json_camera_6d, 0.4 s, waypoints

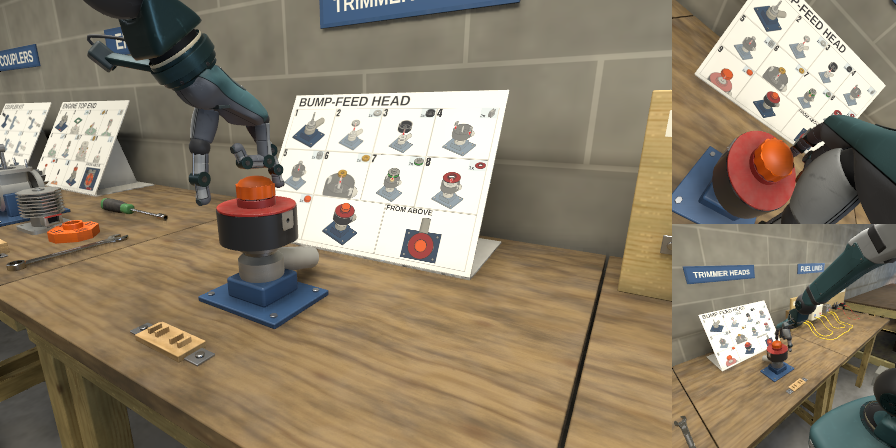R -115 -44 511, 2 96 28, 69 -22 69, 59, tips 15 0 125, 13 104 123, 6 44 74. Base. Camera 263, -2 -96 -29
{"arm": {"position": [-0.115, -0.044, 0.511], "rotation": [-0.722, -0.182, 0.668, 0.692, -0.216, 0.689], "gripper": 0.059, "thumb": [0.015, 0.000, 0.125], "index": [0.013, 0.104, 0.123], "middle": [0.006, 0.044, 0.074]}, "base": [0.000, 0.000, 0.000]}

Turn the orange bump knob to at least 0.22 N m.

{"arm": {"position": [-0.135, -0.039, 0.492], "rotation": [-0.726, -0.181, 0.663, 0.687, -0.219, 0.693], "gripper": 0.049, "thumb": [0.015, 0.000, 0.125], "index": [0.015, 0.084, 0.126], "middle": [0.006, 0.043, 0.073]}, "base": [0.000, 0.000, -0.001]}
